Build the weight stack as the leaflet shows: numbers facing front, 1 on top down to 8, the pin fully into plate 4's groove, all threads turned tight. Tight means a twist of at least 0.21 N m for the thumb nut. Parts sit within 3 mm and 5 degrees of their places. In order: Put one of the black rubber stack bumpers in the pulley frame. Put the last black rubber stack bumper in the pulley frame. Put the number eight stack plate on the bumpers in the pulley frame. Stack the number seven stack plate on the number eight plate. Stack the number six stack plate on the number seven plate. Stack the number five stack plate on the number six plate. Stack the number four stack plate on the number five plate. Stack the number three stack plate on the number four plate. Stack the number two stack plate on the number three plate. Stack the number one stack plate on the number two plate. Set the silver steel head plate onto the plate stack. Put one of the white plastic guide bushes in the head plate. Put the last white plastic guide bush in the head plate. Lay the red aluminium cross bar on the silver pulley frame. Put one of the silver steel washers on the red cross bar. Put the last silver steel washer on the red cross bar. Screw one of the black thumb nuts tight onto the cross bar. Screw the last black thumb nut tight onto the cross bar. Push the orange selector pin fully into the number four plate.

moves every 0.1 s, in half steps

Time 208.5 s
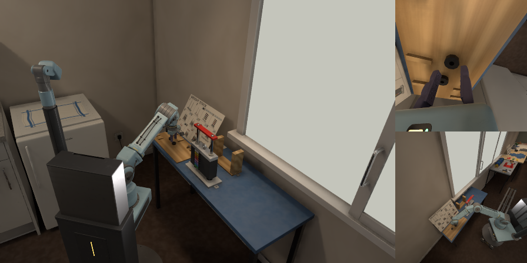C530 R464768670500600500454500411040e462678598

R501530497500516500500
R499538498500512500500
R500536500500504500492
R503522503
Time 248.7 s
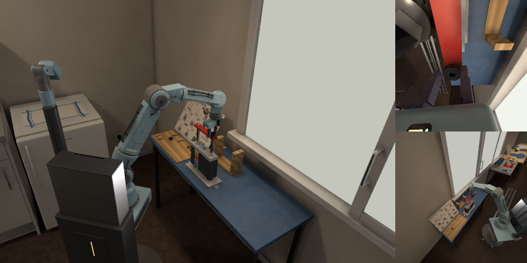C530 R529699583500600500571500571038e459632546

hold
hold
hold
R500500500500502500500
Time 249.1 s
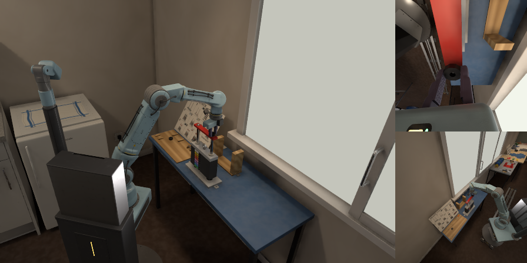C530 R529699583500600500571500571029e459632546

R502500499500508500500
R502500499500516500500
R500500500500498500500
hold
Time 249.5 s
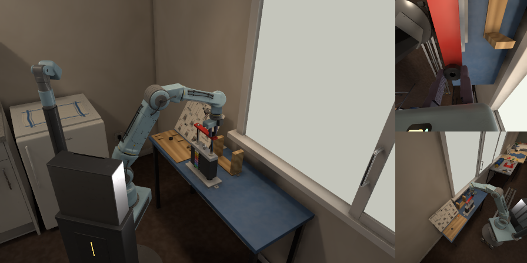C530 R529699583500600500573500568028e458632546

hold
hold
hold
R502500499500512500500
R504500498500524500500
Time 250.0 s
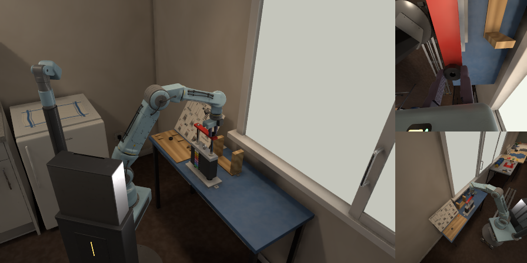C530 R529699583500600500576500566028e458632546

R502500499500520500500
hold
hold
R503500503500502500511
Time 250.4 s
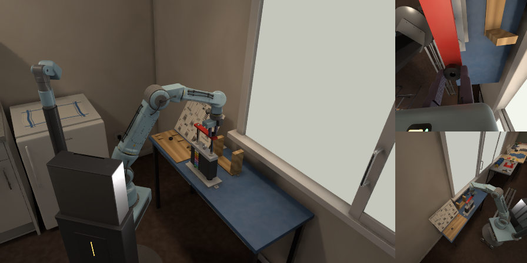C530 R529699583500600500579500561028e458632547

R506500504
R506500504
hold
R500500500
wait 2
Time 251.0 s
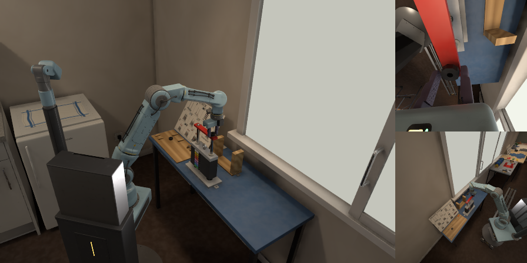C530 R530699583500600500579500561040e459632547

hold
R498478501
R490458506500494500500
R460464523500470500500
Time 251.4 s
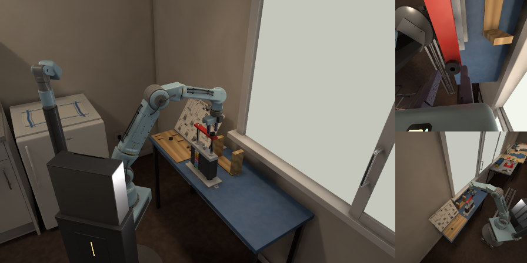C530 R529695584500600500578500562040e458632547

R429486543500448500500
R409496553500436500500
R408500554500434500500
R409506557500432500500
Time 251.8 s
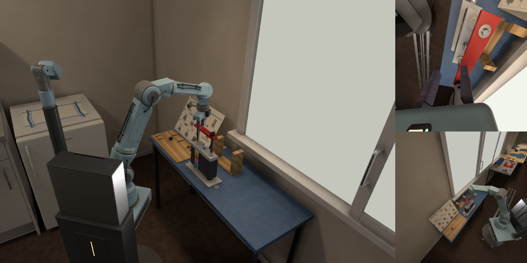C530 R509693596500600500539500592040e448627545

R414514560498430501500
R421524565498428501500
R428534571501426502500
R439546573501428502500
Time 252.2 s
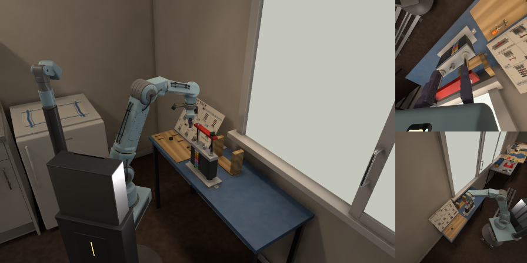C530 R495698608500600500492500600040e444626548

R447556574500430500500
R455564575500432500500e526526541
R464566576501432502500
R469568576501432502500
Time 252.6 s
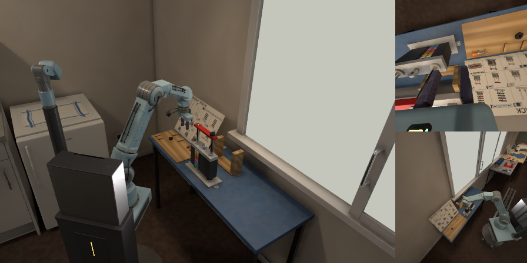C530 R484713626499600499438500578040e449632557

R466568575502434499500
R464568574502436499500
R466570575500434500500
R466568575500434500500
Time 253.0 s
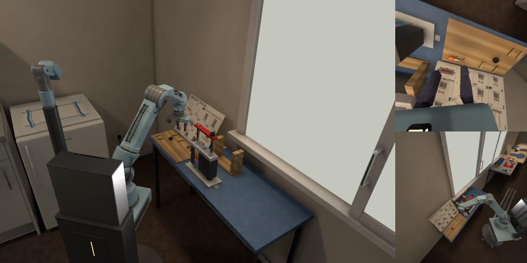C530 R476728642500600499408500538040e454641570

R466568575502436499500
R466570575502434499500
R466570575500434500500
R466568575500434500500
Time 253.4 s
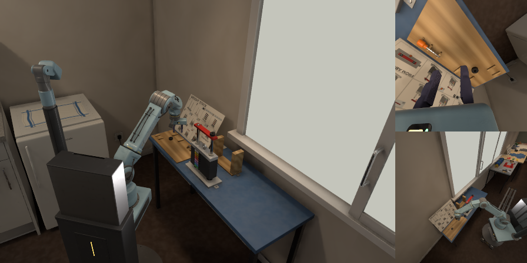C530 R468743659500600499401500489040e457655585

R466568575501434502500
R468570574501434502500
R468568574502436499500
R467566572502436499500
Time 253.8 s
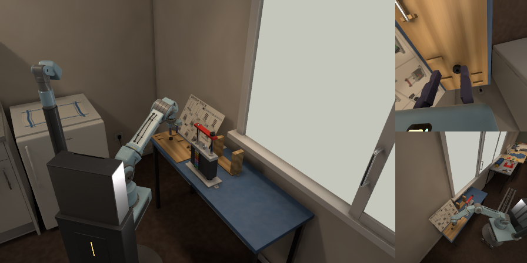C530 R461757675500600500418500443040e456673598

R469562567500440500500
R476550556500452500500
R484536539502468499500
R494516518502484499500
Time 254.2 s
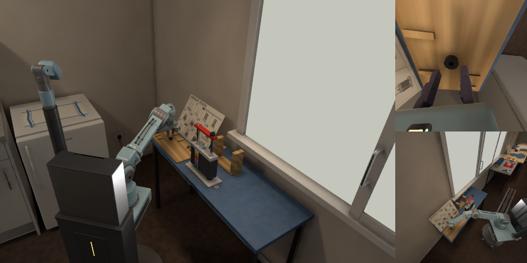C530 R456767685500600500440500420040e451690608

R498504505
hold
R500500500
R502504499
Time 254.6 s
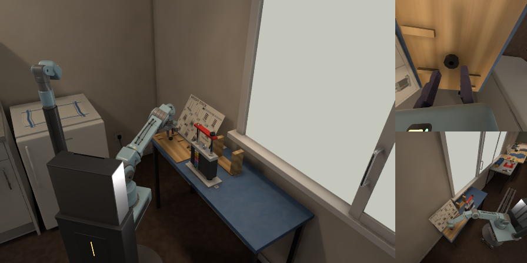C530 R456767685500600500440500420040e450691608

R502516499500504500500
R504532498500506500500
R502538499
R502534499500502500492
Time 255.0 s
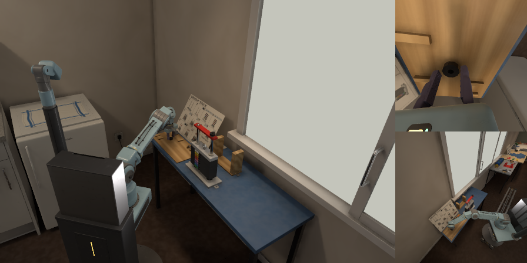C530 R457774685500600500438500421039e451694609

R502520504
R505506507
hold
hold
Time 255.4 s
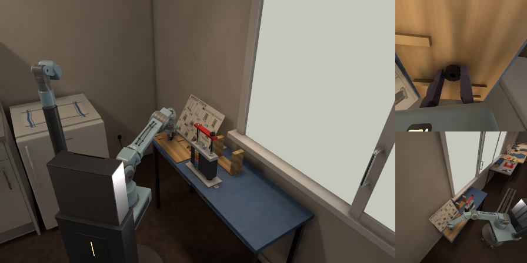C530 R457775686500600500438500422032e451697610

hold
R500502500500500500468
hold
R500500500
hold
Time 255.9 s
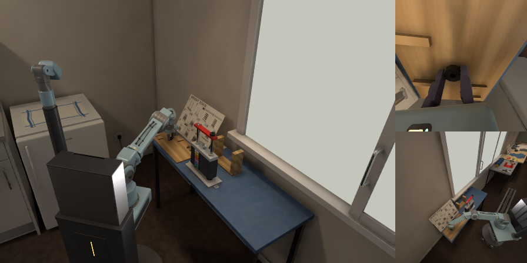C530 R457775686500600500438500422029e451697610

hold
hold
hold
hold
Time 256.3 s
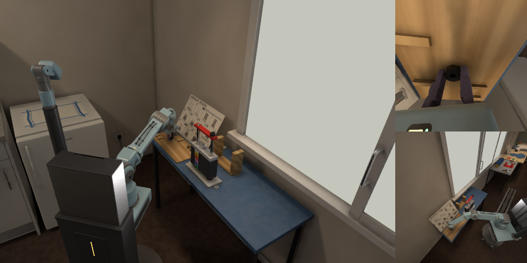C530 R457775686500600500438500422028e451697610

R501476497
R505450491500498500500
R519430473500490500500e526438470
R530424453500482500500
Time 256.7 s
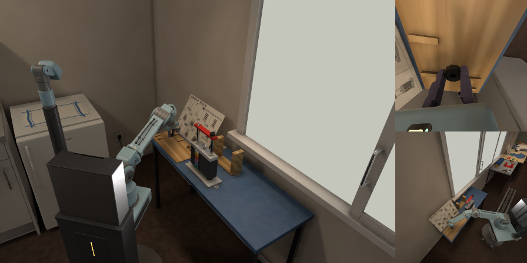C530 R460764682500600500442500418028e453689607

R542420439500478500500
R542424435500476500500
R543426432499476503500
R544424430499476503500
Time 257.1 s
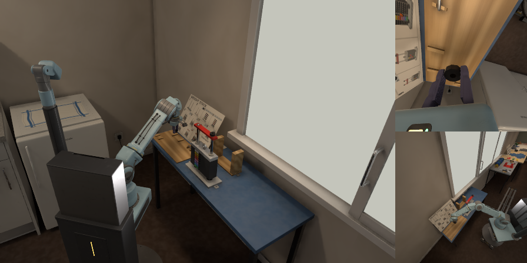C530 R468750670500600500455500410028e461670593

R542426430500476500500
R543426432500476500500
R545424431498474501500
R545426431498476501500
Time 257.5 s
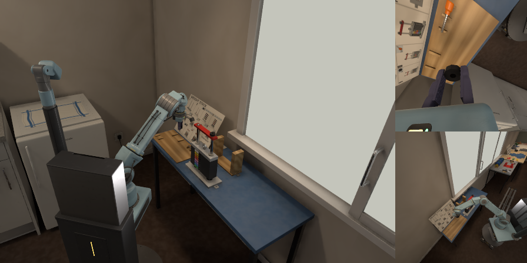C530 R479732653500600500475500403028e466656578

R543426432500476500500e516452428
R543426432500476500500
R545426431498476501500
R545424431498474501500
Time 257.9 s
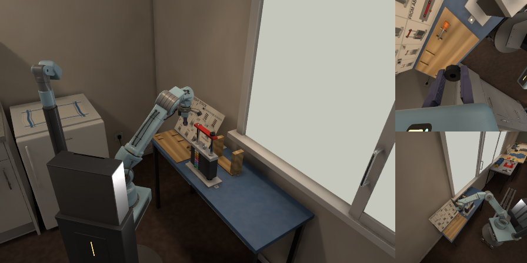C530 R488715638500600500494500400028e468646563

R543426432500474500500
R543428432500476500500
R544426430500476500500
R545430431499476503500
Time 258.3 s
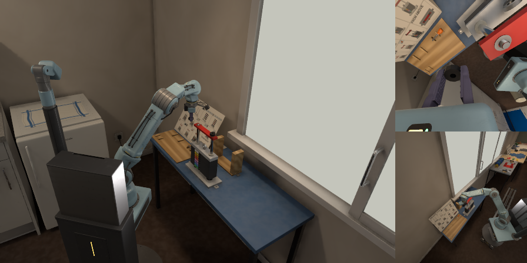C530 R498699623500600500512500401028e467638550

R547442426498476501500
R548458424500476500500
R540476436500480500500
R529492455500486500500
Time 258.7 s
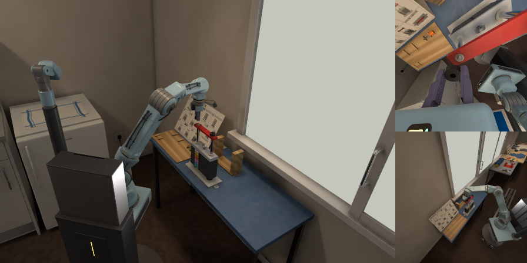C530 R507692608500600500528500404028e465634539

R515500479
R505500491
hold
hold
R501502502
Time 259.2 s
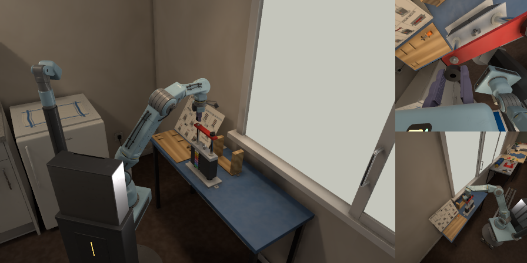C530 R508692606500600500529500404028e465633537

R502508504
R502512504
R501512502
R500510500
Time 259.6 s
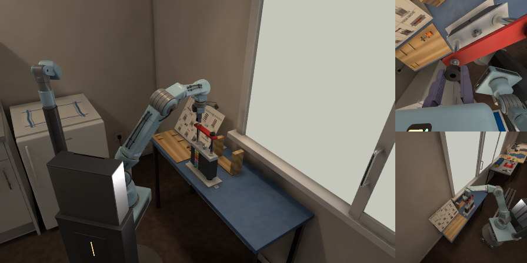C530 R508694607500600500529500404028e466634538

R500510500
R500512500
R500512500e509504496
R500512500
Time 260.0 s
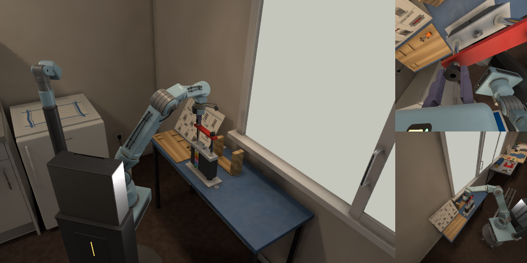C530 R508696607500600500529500404028e467634537

R502510499
R500510500
R501510502
R500500500
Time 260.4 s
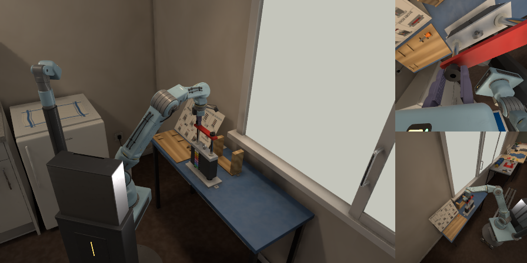C530 R508698607500600500529500404028e468635537

hold
hold
hold
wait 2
R494500500500542500500
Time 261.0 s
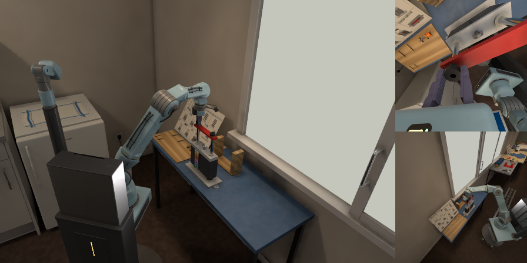C530 R508698607500600500526500403028e468635537

R489500500498586501500
R486500502498602501500
R487500505500602500500
R488500507500604500500
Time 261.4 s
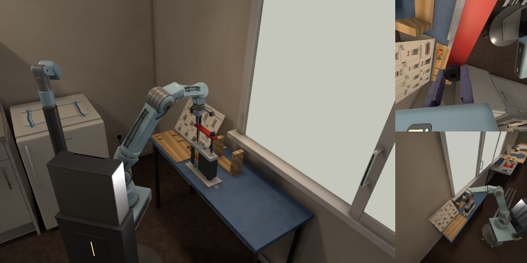C530 R506698607500600500453500412028e463632539

R489500511498604501500
R492500512498604501500e487498516
R493500514498602501500e490500517
R495500515497602499500e489500520
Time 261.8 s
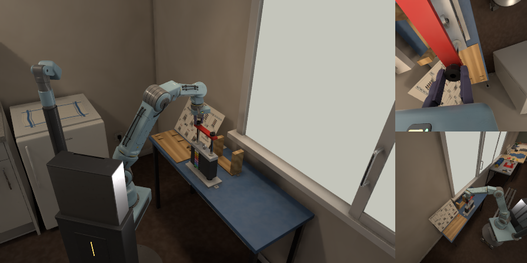C530 R504698609500600500405500470028e459631543

R498500516497604499500
R502500516500602500500
R504500516500606500500
R507500517499606498500
